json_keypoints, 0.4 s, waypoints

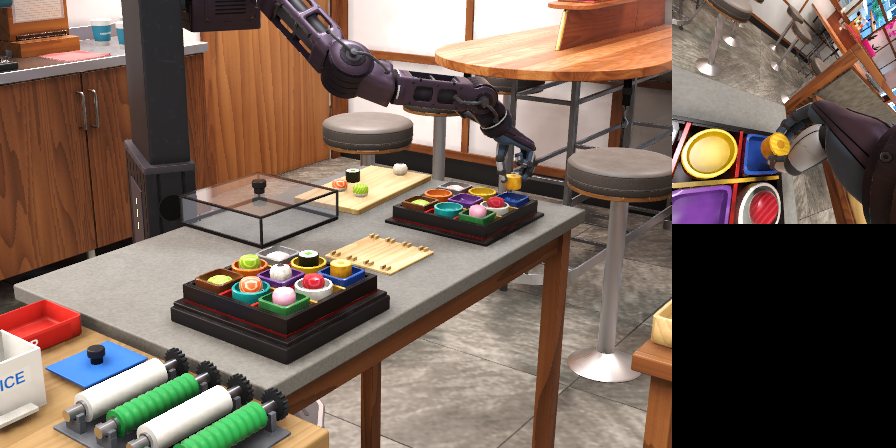R 537 -424 90, 0 0 -100, 100 0 0, 28, tips 13 19 104, 20 60 105, 6 60 105, -9 35 51, -18 34 47. Base. Camera -461 -1998 607, 34 88 -32, 93 -36 -1
{"arm": {"points": [536.8, -424.1, 210.0, 512.9, -424.1, 90.0, 561.2, -424.2, 90.1], "thumb": [13.0, 19.2, 104.5], "index": [20.1, 60.3, 104.9], "middle": [5.7, 59.9, 105.1], "ring": [-8.7, 34.6, 51.0], "little": [-18.0, 33.8, 46.6]}, "base": [0.0, 0.0, 0.000]}

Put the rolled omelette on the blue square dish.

{"arm": {"points": [536.0, -424.4, 207.7, 518.7, -424.0, 87.7, 553.0, -424.1, 87.7], "thumb": [12.5, 23.6, 104.1], "index": [19.7, 57.9, 105.2], "middle": [5.6, 57.1, 104.3], "ring": [-8.8, 34.8, 50.6], "little": [-17.7, 33.8, 46.7]}, "base": [0.0, 0.1, 0.000]}
